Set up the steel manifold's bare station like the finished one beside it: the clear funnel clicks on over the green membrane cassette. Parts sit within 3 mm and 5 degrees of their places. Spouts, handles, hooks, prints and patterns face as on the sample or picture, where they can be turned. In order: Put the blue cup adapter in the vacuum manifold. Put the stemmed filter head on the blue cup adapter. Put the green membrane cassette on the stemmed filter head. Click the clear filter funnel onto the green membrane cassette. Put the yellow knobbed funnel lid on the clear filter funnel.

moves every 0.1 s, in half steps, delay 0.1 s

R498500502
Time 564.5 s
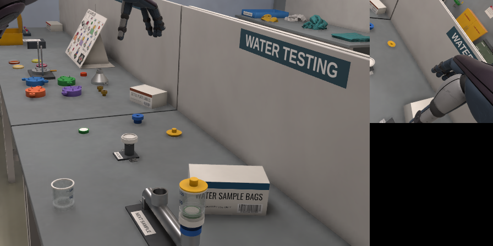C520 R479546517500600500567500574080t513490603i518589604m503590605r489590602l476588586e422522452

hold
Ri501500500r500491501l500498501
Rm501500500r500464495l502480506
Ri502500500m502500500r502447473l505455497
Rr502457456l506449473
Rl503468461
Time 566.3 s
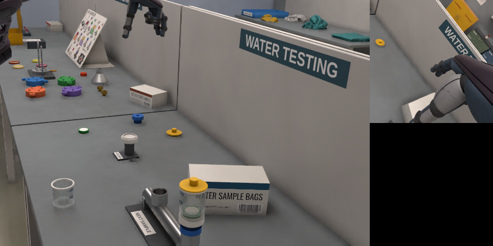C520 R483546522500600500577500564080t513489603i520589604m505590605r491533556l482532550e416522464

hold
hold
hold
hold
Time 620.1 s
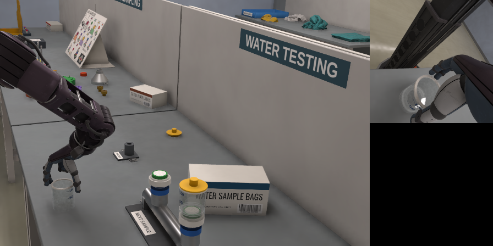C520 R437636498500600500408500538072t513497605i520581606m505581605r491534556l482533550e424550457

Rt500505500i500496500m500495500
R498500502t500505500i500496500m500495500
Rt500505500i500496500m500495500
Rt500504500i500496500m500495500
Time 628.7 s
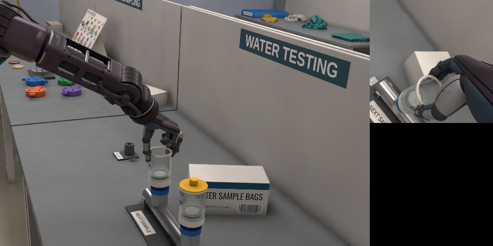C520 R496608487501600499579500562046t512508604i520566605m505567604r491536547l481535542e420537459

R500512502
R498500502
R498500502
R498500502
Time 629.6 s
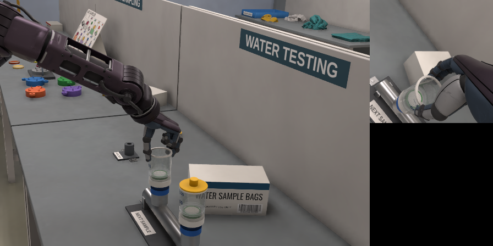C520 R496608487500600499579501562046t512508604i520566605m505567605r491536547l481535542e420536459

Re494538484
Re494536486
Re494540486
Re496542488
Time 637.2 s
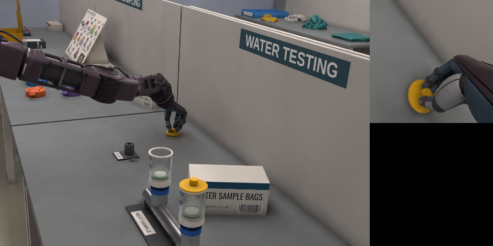C520 R503646628500600500579501562011t513524605i520548606m505549605r491533555l482533550e453588555

R496500502t500506498
Rr500500498l500500498
R498500500r500500498
Rm500498499r500500498l500500498
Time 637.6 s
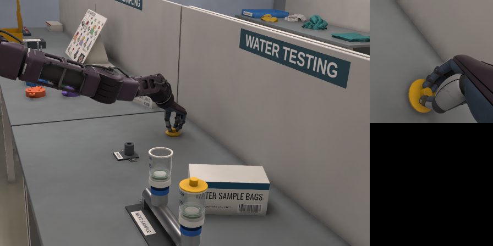C520 R503646628500600500578501562011t513525604i520548605m505549605r491533553l482533547e453588555

hold
hold
R496494500r500501499l500501499
R496488500
R498478498
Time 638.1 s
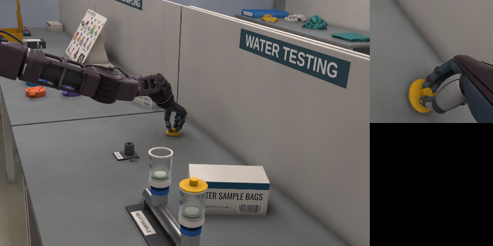C520 R503646628500600499579501562011t513525604i520548605m505549605r492533550l482533545e453588555

R498466492
R496448468
R494434438
R493434408t501506498m500497499r500501499
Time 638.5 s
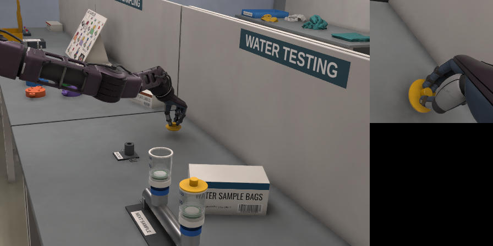C520 R503638623500600499579500562011t512525604i520548605m505549605r492534550l482534545e456586549

R491442388t501507498e529470376
R491450378t501508498i499496499m500496499r500501499l500501499
R491454374r500501498
R491456376m500496498l500501499
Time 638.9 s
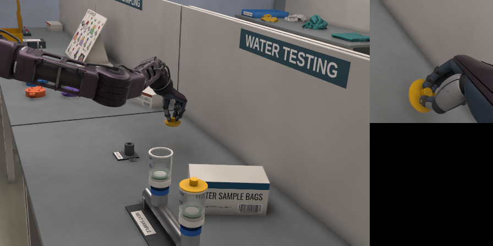C520 R502626600500600500579500562011t513525604i520548605m505549605r492535549l482534544e462580524

R491456374t501508498
R491458374l500500499
R491458374
R491456374
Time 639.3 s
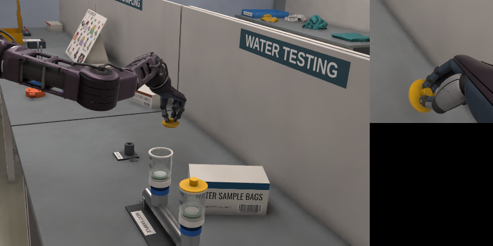C520 R500617574500600500579500562011t513525604i520548605m505549605r492536547l481535543e459574499

R491456374500500500500
R491458376
R491458374
R491456374
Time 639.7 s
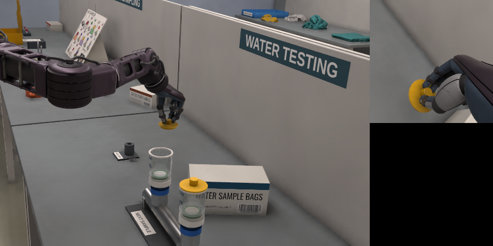C520 R499608547501600500579499562011t513525604i520548605m505549605r492536547l481535543e448566477

R493458378
R493458378
R493458376e428476450
R493458378e434484460
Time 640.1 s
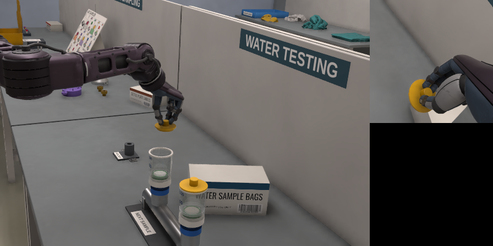C520 R497600521501600500579499562011t513525604i520548605m505549605r492536547l481535543e432558462

R493462382e440488468
R495470394e450490476
R495480406e460498482
R496496426
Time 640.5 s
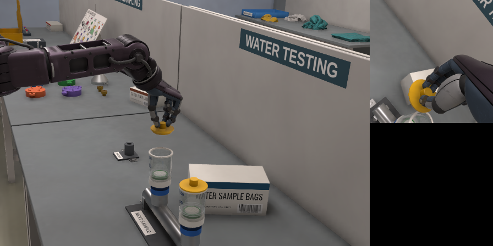C520 R496592497501600501579499562011t513525604i520548605m505549605r492536547l481535543e419555454

R496510446
R498518470
R500518490
hold
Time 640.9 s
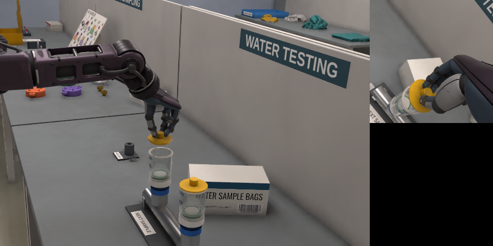C520 R496595486500600500578500562011t513525604i520548605m505549605r492536547l481535543e415555452

R500502504
hold
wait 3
R500500504
R502500506
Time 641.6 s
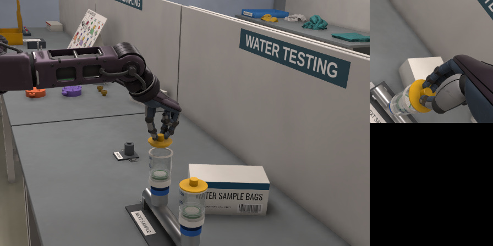C520 R496596486500600500579500562011t513525604i520548605m505549605r492536547l481535543e415555452

hold
hold
hold
R498508500504500500500
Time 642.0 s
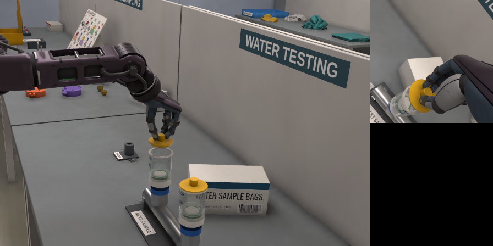C520 R496596487500600500579500562011t513525604i520548605m505549605r492536547l481535543e415555453

R500518500
R500524500504500498500
R500524502
R500518502502500500500
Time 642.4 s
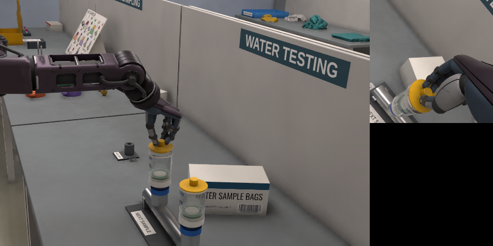C520 R496599486501600502578498562011t513525604i520548605m505549605r492536547l481535543e415556452

R500514502
hold
hold
hold
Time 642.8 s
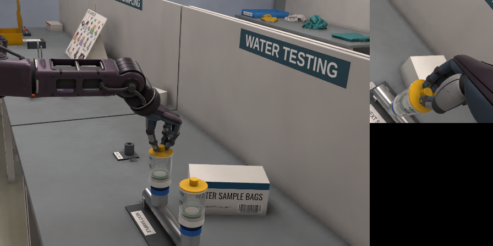C520 R496602486501600503578497562011t513525604i520548605m505549605r492536547l481535543e415556452

Rt501504499i500498499m500498499
Rt500501500i500499500m500499500
R500498504t500498500i500502500m500502500
R500496504t500496500i500504500m500504500
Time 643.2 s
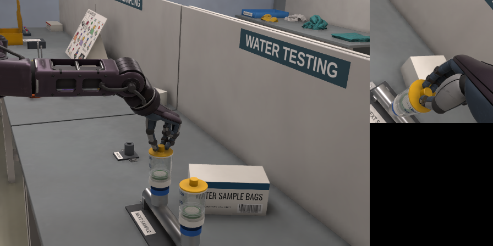C520 R496602486501600503578497562012t513524604i520549606m505550605r492536547l481535543e415556452

R498486502t500489500i501515500m500513500r500500501l500500501
R498472502t500478500i500526499m500521500r500499504l500500503
R494448496t500483500i499522500m500521500r500499503l500499503
R488428488r500499505l501498504
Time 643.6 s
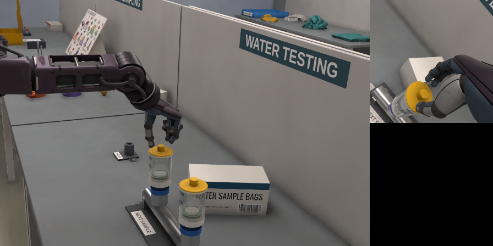C520 R496598486501600503578497562045t513509605i521568606m505566605r492535550l481535545e415556452

R470428464r500499504l501499503
R454442442i500501500r500499504
R446464430r500500502l500500501
R448484434l500500501
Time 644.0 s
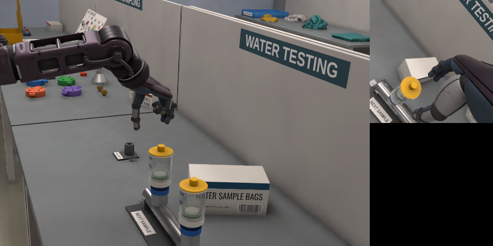C520 R489585477501600503579497562060t513503604i520576606m505575605r492534555l482533548e409554451

R458496446r500500501l500500501
R468498458e468490496
R480498474
R488498486
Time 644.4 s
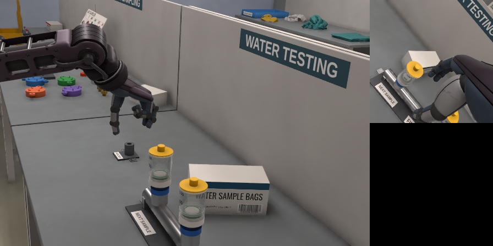C520 R482584466501600504578497562060t513503604i520576606m505575605r492534555l482533549e400553448

R494498496
hold
hold
hold
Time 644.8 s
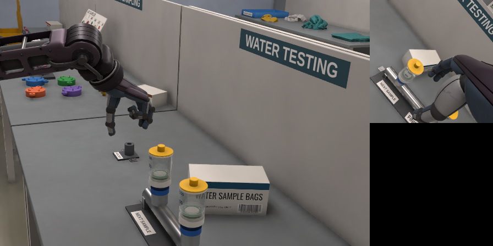C520 R480583464501600504578497562060t513503604i520576606m505575605r492534556l482533549e398553448

hold
hold
hold
hold
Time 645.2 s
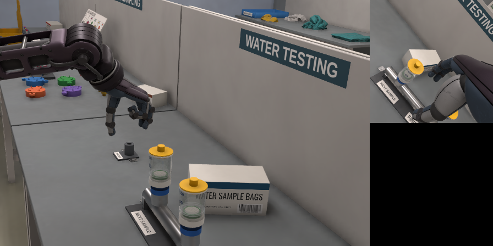C520 R480583464501600503578497562060t513503604i520576606m505575605r492534556l482533549e398553448

hold
hold
hold
hold
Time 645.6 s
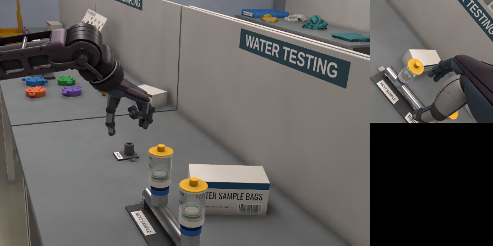C520 R480583464501600503578497562060t513503604i520576606m505575605r492534556l482533549e398553448

done
